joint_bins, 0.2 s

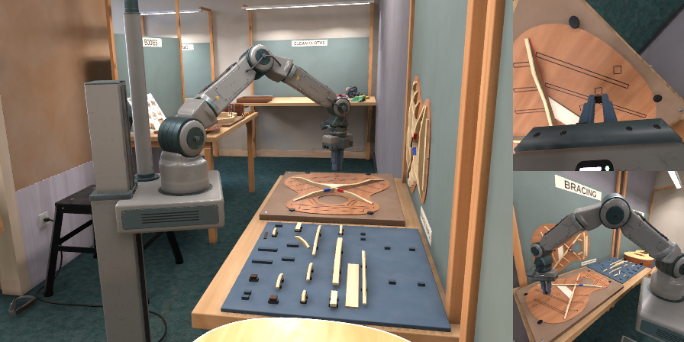R joints -43 53 -28 78 27 57 72, 610 272 69, -1 0 -100, 90 45 -1, 13. Torso joints 564. Base. Camera 134 -1399 482, 10 97 -24, 99 -11 -3

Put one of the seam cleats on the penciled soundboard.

128 129 128 128 128 127 128 21 128 128 128 128
